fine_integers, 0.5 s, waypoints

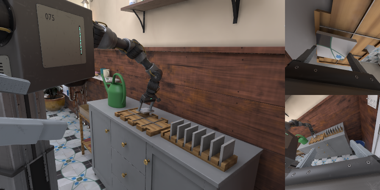R 344 -348 435, 35 87 -34, 86 -44 -26, 110. L 211 746 73, -32 19 -93, -61 -79 5, 99. Base. Camera 536 -524 505, -26 94 -24, 96 27 2
34423,-34750,43507,-18752,-9178,-10814,11000,21065,74561,7312,-28509,9785,5716,9934,0,0,0

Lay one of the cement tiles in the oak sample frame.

34400,-34798,43500,-18748,-9178,-10818,11000,20968,74427,6210,-28587,9828,5654,8962,-1,1,1
